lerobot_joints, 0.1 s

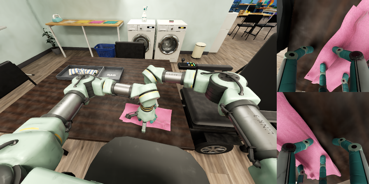R joints 89 4 -101 77 -116 94 -76, 521 37 20, 0 0 -100, 50 -86 0, 60, tips 0 -38 146, 33 19 147, -33 19 147. L joints 77 20 -88 117 -140 115 118, 387 37 19, 0 0 -100, 50 87 0, 59, tips 0 38 147, 32 -19 147, -33 -19 147. Torso joints 242. Base. Camera 107 17 536, 70 14 -70, 20 -98 0
{"right_j1.pos": 89.3, "right_j2.pos": 4.4, "right_j3.pos": -101.4, "right_j4.pos": 77.3, "right_j5.pos": -116.4, "right_j6.pos": 93.9, "right_j7.pos": -75.7, "right_grip.pos": 42, "right_thumb_x.pos": 0.0, "right_thumb_y.pos": -38.1, "right_thumb_z.pos": 146.5, "right_index_x.pos": 32.6, "right_index_y.pos": 18.8, "right_index_z.pos": 146.7, "right_middle_x.pos": -32.7, "right_middle_y.pos": 18.9, "right_middle_z.pos": 146.6, "left_j1.pos": 77.3, "left_j2.pos": 20.1, "left_j3.pos": -87.6, "left_j4.pos": 117.2, "left_j5.pos": -139.8, "left_j6.pos": 115.2, "left_j7.pos": 118.1, "left_grip.pos": 42, "left_thumb_x.pos": 0.0, "left_thumb_y.pos": 37.6, "left_thumb_z.pos": 146.8, "left_index_x.pos": 32.5, "left_index_y.pos": -18.7, "left_index_z.pos": 147.0, "left_middle_x.pos": -32.5, "left_middle_y.pos": -19.0, "left_middle_z.pos": 146.7, "t1.pos": 241.9, "forward.pos": 0.0, "left.pos": 0.0, "turn_left.pos": 0.0}

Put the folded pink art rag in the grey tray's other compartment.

{"right_j1.pos": 89.1, "right_j2.pos": 4.5, "right_j3.pos": -101.5, "right_j4.pos": 77.2, "right_j5.pos": -116.5, "right_j6.pos": 93.7, "right_j7.pos": -75.7, "right_grip.pos": 42, "right_thumb_x.pos": 0.0, "right_thumb_y.pos": -38.2, "right_thumb_z.pos": 146.5, "right_index_x.pos": 32.4, "right_index_y.pos": 18.7, "right_index_z.pos": 146.6, "right_middle_x.pos": -32.7, "right_middle_y.pos": 19.1, "right_middle_z.pos": 146.6, "left_j1.pos": 77.0, "left_j2.pos": 20.3, "left_j3.pos": -87.6, "left_j4.pos": 117.6, "left_j5.pos": -140.5, "left_j6.pos": 114.8, "left_j7.pos": 118.5, "left_grip.pos": 42, "left_thumb_x.pos": 0.0, "left_thumb_y.pos": 37.7, "left_thumb_z.pos": 146.8, "left_index_x.pos": 32.5, "left_index_y.pos": -18.8, "left_index_z.pos": 147.0, "left_middle_x.pos": -32.6, "left_middle_y.pos": -19.1, "left_middle_z.pos": 146.6, "t1.pos": 241.9, "forward.pos": 0.0, "left.pos": 0.1, "turn_left.pos": 0.0}
